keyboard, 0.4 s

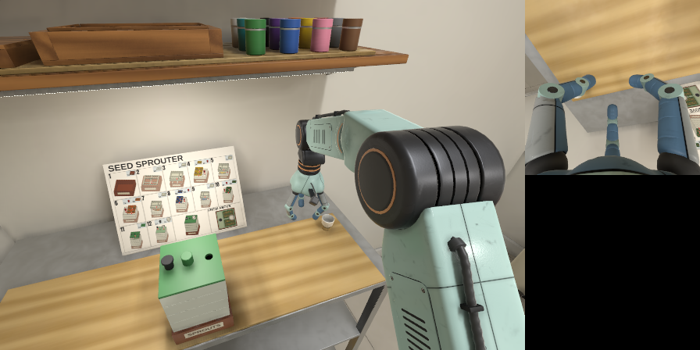R 124 497 539, 0 100 0, -88 0 47, 56, tips 0 -36 147, 31 18 147, -31 18 147. Base. Head -16 34. Camera 662, 0 56 83, 100 0 0

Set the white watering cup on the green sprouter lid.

> d70 f34 w48
